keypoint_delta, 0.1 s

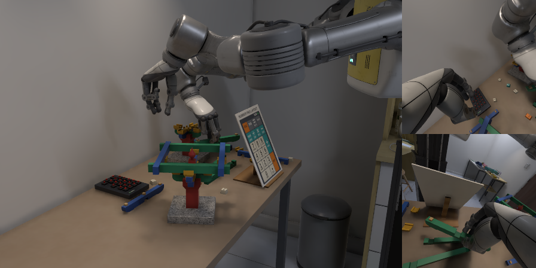R 34 383 1217, 18 98 9, 48 0 -88, 9, tips 16 38 134, 26 63 136, 7 64 135, -11 45 61. L -110 245 1049, 1 100 0, 81 0 -59, 25, tips 15 -30 134, 26 -71 136, 7 -72 136, -11 -43 71. Base. Camera 1288, 0 29 96, 100 0 0

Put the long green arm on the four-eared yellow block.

R484482522512500485497500499t502514495i498491497m499495498r500500500 L500500500504500497496500503t500501500m500500500r500500500 B500500500
